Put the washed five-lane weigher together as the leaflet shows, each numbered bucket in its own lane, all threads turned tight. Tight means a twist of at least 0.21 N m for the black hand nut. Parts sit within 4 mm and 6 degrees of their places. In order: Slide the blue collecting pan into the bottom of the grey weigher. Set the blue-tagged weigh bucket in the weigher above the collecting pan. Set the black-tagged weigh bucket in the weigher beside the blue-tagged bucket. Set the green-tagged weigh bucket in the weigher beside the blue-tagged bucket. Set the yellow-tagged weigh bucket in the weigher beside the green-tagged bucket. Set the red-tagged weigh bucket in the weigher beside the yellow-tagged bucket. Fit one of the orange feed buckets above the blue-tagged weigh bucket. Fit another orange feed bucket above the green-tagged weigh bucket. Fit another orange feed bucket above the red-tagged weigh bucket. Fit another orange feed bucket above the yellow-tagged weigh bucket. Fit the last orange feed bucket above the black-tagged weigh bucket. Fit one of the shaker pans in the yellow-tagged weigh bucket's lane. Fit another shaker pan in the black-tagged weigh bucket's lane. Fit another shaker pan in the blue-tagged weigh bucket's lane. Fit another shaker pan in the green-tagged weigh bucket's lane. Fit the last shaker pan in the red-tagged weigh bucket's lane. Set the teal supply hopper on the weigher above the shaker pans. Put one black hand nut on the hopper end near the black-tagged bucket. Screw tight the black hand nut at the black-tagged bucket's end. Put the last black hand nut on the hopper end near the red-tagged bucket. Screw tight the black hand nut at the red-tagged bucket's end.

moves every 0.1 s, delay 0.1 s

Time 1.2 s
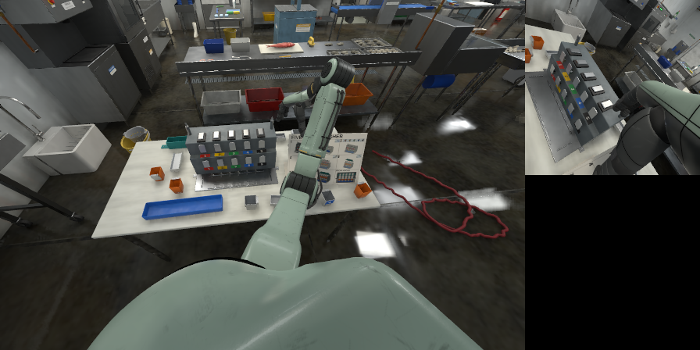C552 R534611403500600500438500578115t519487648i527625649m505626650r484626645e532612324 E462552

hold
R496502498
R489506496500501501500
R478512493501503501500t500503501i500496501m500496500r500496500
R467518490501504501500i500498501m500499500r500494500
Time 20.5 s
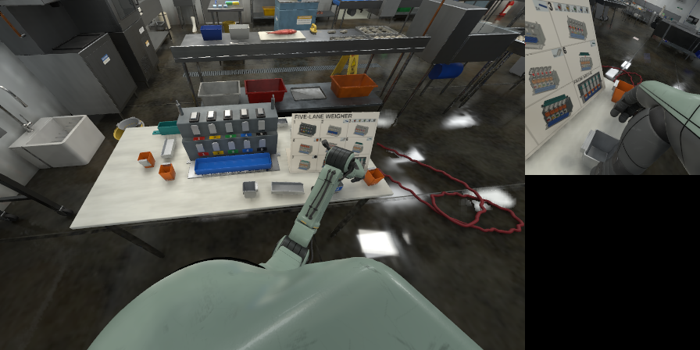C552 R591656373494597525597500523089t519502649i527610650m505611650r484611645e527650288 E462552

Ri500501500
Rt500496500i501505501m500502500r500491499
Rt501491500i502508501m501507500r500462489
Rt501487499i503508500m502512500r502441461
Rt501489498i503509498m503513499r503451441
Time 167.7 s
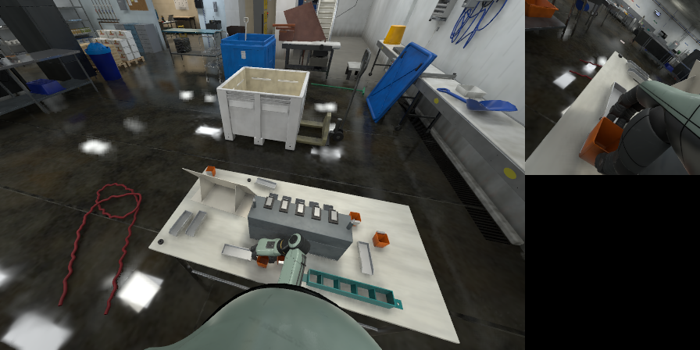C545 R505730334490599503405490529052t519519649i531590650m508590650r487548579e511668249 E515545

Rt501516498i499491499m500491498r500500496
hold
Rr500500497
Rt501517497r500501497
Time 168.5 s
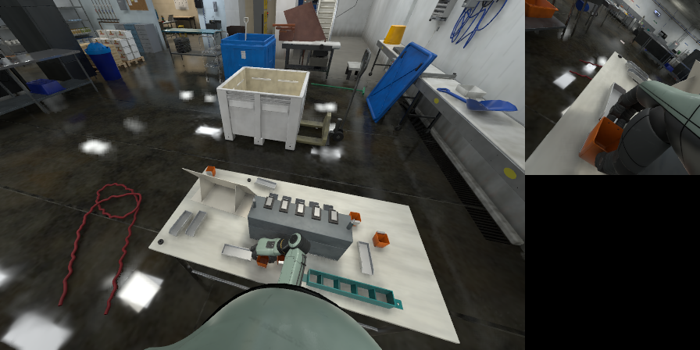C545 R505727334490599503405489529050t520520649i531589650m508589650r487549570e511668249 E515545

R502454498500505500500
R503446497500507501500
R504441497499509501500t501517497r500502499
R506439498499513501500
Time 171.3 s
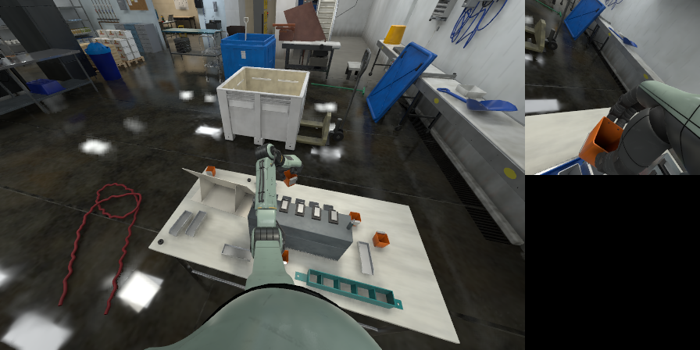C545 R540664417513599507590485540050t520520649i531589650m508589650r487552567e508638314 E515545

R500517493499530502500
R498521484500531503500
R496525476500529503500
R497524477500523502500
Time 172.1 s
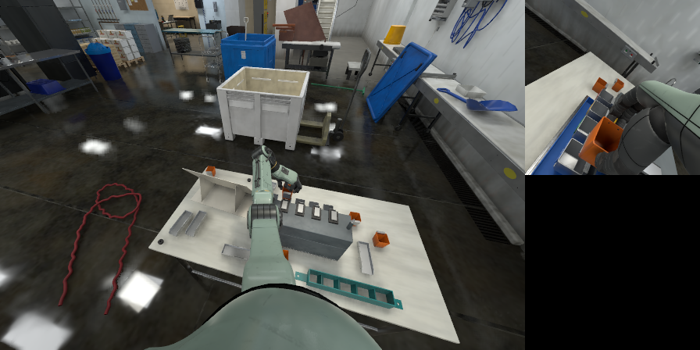C545 R539681407509600499596491474050t520520649i531589650m508589650r487552567e506625326 E515545

R500500500499500500500
hold
hold
hold
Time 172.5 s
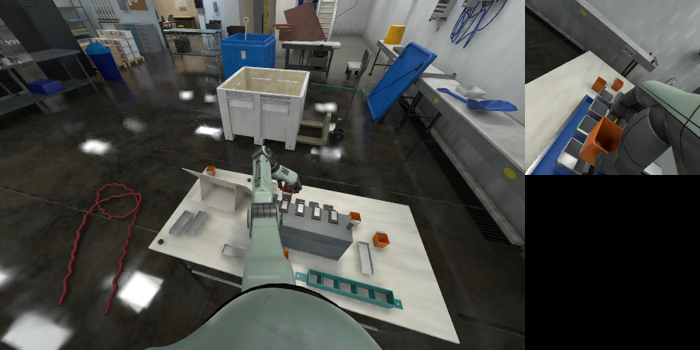C545 R539682407509600498596490474050t520520649i531589650m508589650r487552567e506624326 E515545

R500500499
R499501497
R498501495
R498501495
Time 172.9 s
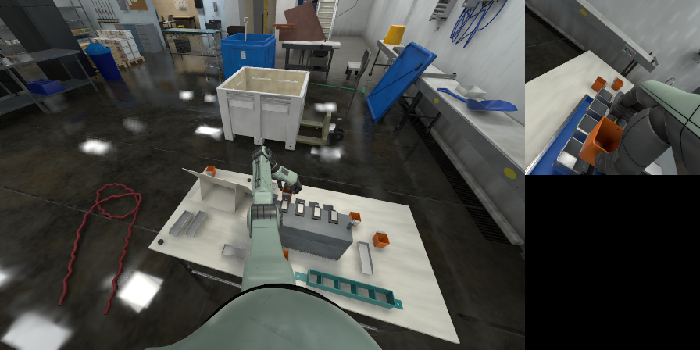C545 R539682406509600498596490474050t520520649i531589650m508589650r487552567e506625325 E515545

R499502494
R499502494
R499502496500501500500
R499504498
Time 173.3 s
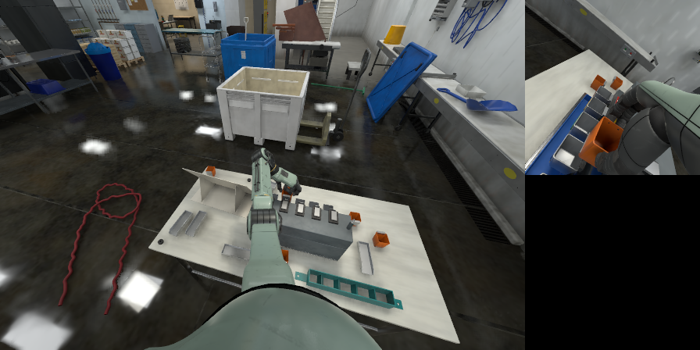C545 R538683404509600498596490474050t520520649i531589650m508589650r487552567e505628323 E515545

R499506499
R500506499
R500505499
R500505499
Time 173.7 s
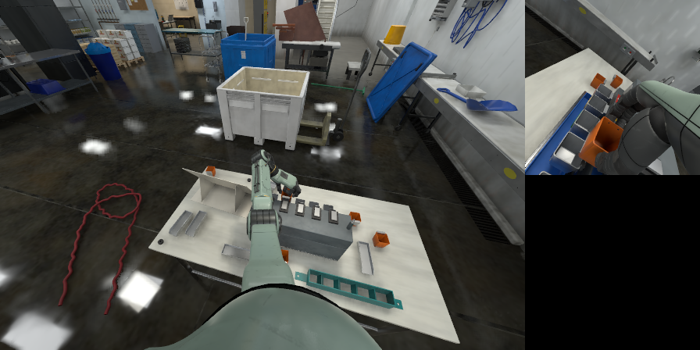C545 R538685403509600498596490473050t520520649i531589650m508589650r487552567e505629323 E515545

R500505500
R500506500
R500505500501500500500
R500505500
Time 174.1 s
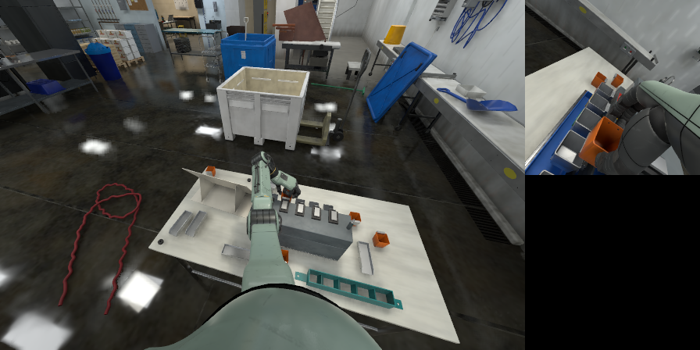C545 R538688403509600498596490473050t520520649i531589650m508589650r487552567e505628323 E515545

hold
hold
hold
Rt501509499i500496499m499495499
Rt500501500i500499500m500499500
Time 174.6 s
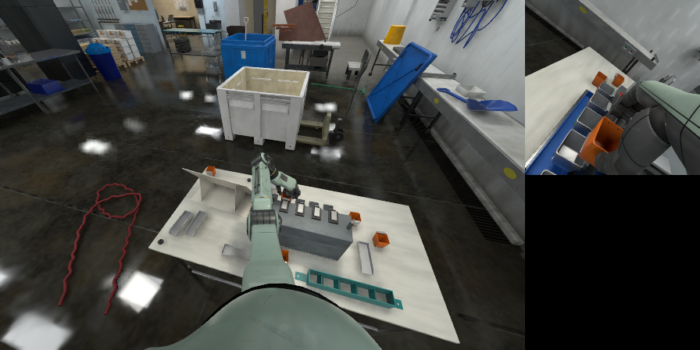C545 R538689403509600499596491473050t520520649i531589650m508589650r487552567e505629323 E515545

Rt500499500i500501500m500501500
hold
Rt500499500i500501500m500501500
Ri500501500m500501500
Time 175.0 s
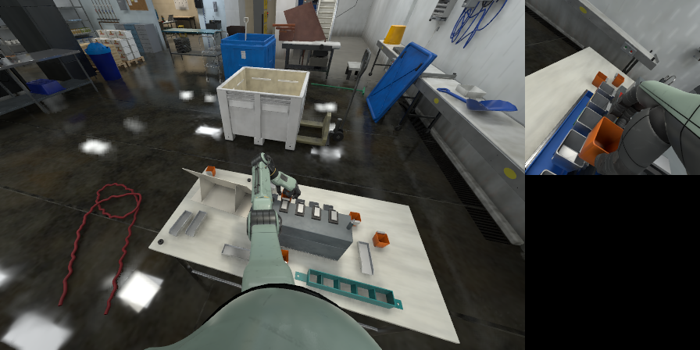C545 R538689403509600499596491473054t520518649i531591650m508591650r487552567e505629323 E515545

Rt500496500i500504500m500504500
R500500499
Rt500498500i500504500m500503500r500499502
Rt500501500i500502500r500498506
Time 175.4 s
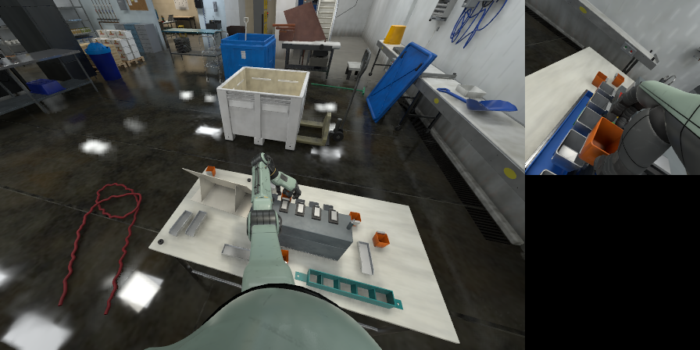C545 R538689403509600499596491473061t520515649i531594650m508595650r487552568e505629322 E515545

Rt500502500
Rr500499506
Rr500499506
Rt500501500r500499506
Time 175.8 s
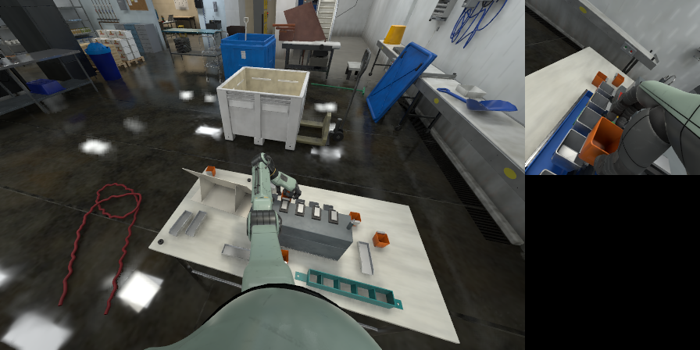C545 R538689403509600499596491473060t520516649i531595650m508595650r487550574e505629322 E515545

Rr500499504
R500497500
R500490500
R500482500501500500500t500499500i500501500m500501500
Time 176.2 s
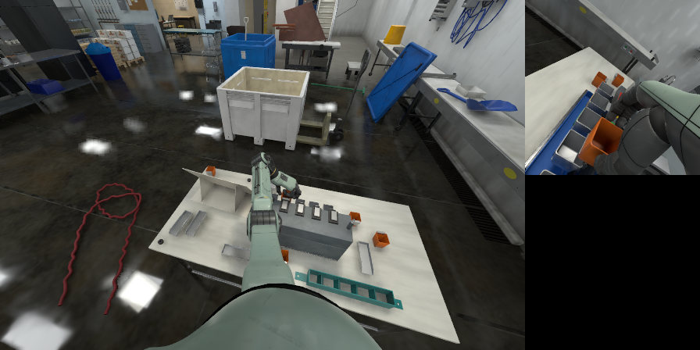C545 R538688403509600499596491473059t520517649i531595650m508595650r487549579e505629322 E515545

R501475500503499499500
R502473497505499497500t500497500i500502500m500503500
R501476492508498495500t500494500i500506500m500506500
R500480488510498494500t500492500i500508500m500509500
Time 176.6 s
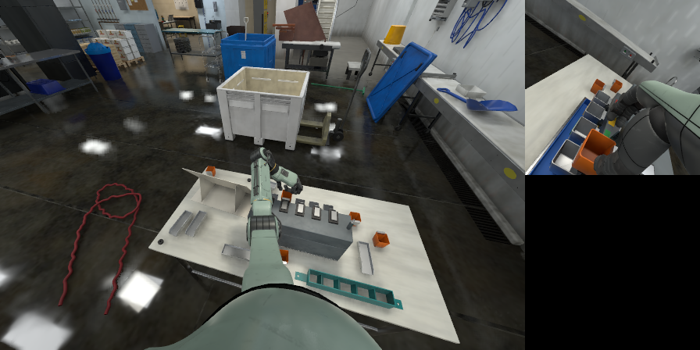C545 R539677403512599505596490474063t520515649i531597650m508597650r487549579e505632319 E515545

R498483484510498493500
R495487478510498493500t500496500
R493490472510498494500
R492492467510498495500
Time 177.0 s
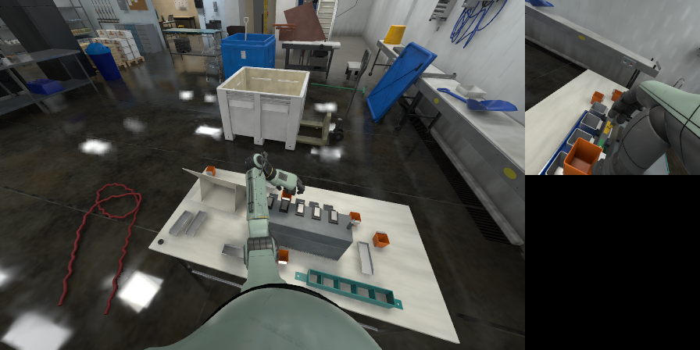C545 R537669394521595523596484475078t520508649i531604650m509605650r487549579e503648302 E515545

R489495461510497496500
R487498456509497496500
R486502451507498497500
R485506446505498499500
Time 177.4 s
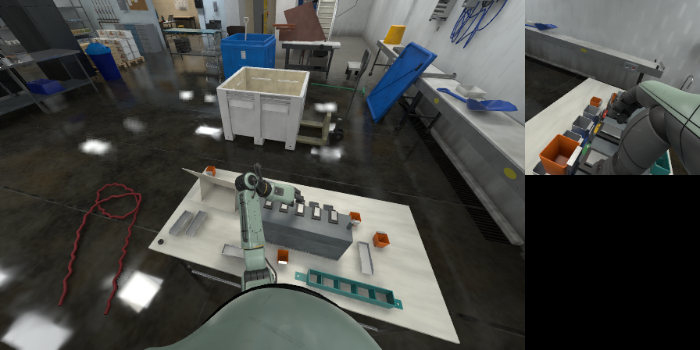C545 R533667378525590536596483477078t520508649i531604650m509605650r487549579e501658287 E515545

R486511444503497501500
R488515444500497503500
R492522448497497505500
R495530453495497507500
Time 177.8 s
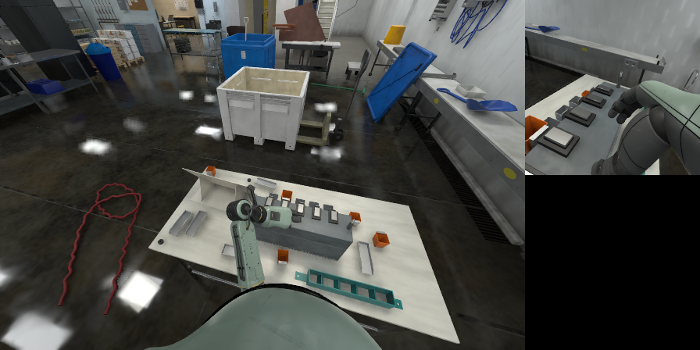C545 R527672354520589541597486481078t520508649i531604650m508605650r487549579e503666262 E515545

R500539463493497507500
R506547474491497507500
R509553484491498507500
R509555492493499506500
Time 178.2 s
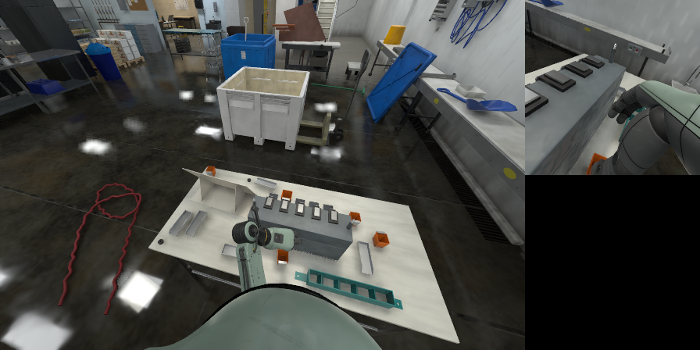C545 R528691340509594531599495487078t520508649i531604650m508605650r487549579e508668243 E515545

R507552497496499504500
R504547499498499502500
R502536499
R501524500500500500500
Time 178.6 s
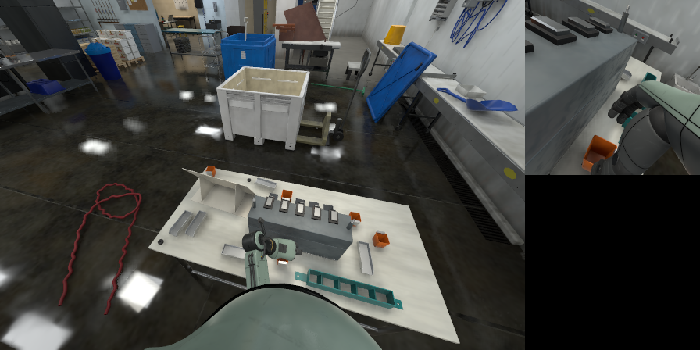C545 R530713338503597526599500488078t520508649i531604650m508605650r487549579e509668238 E515545

R500513501
hold
R500500500
hold
hold
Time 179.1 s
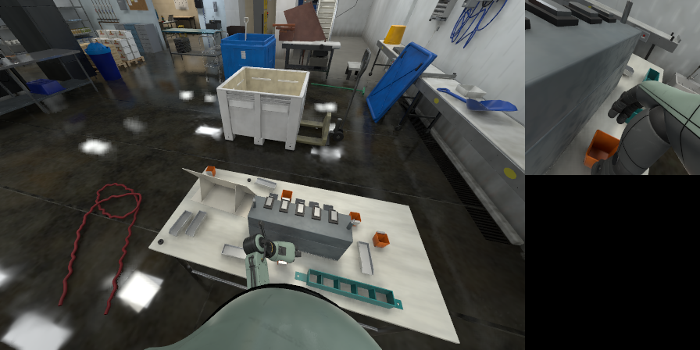C545 R530718338503597526599500488078t520508649i531604650m508605650r487549579e509668237 E515545

R500504500
R501510500499499501500
R501514500
R500516499500499500500
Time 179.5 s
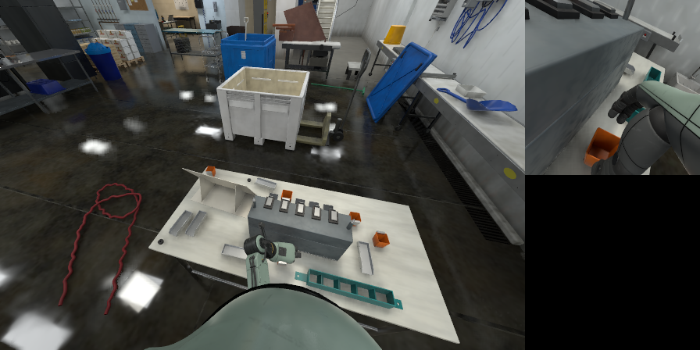C545 R531721338502597525599500489078t520508649i531604650m508605650r487549579e509668237 E515545

R500517499
R500515499
R500513500
R500511500
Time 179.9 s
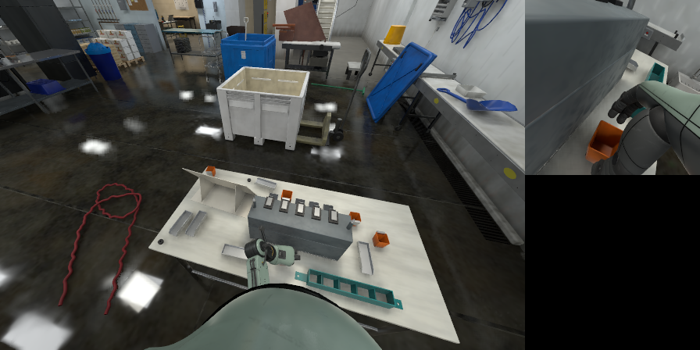C545 R530728338503597525599500490078t520508649i531604650m508605650r487549579e509668237 E515545

R500506500
hold
R500500500
Rt500502500i500498500m500497500
Rt500506500i500495500m500494500
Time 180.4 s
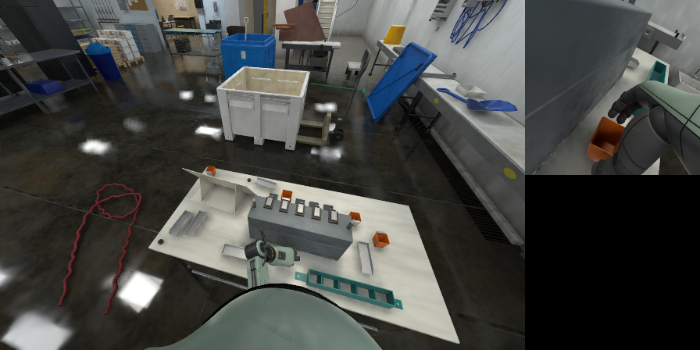C545 R530730338503597525599500490078t520508649i531604650m508605650r487549579e509668237 E515545

Rt500509500i500492500m500491500
Rt500511500i500490500m500490500
Rt500510500i500489500m500489500
Rt500510500i500489500m500489500
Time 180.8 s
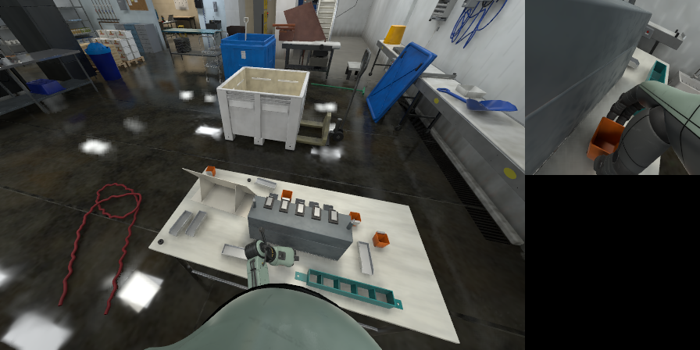C545 R530730338503597525599500490058t520518649i531595650m508595650r487549579e509668237 E515545

Rt500509500i500494500m500494500
Rt500502499i499499499m500499499
Rt501508498i499497499m499497498r500500497
Rt501514497i499493498m499494497
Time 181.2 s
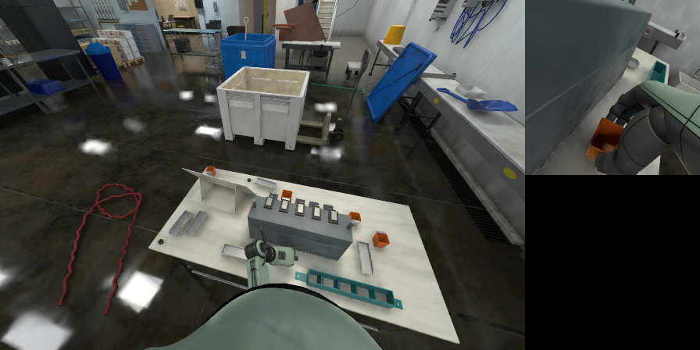C545 R530730338502597525599500490052t520520649i531591650m509590650r487549579e509668237 E515545

Rt501515498m500493498r500500496
Rt501515498i499491499m500492498r500500497
Rr500500497
Rr500500497
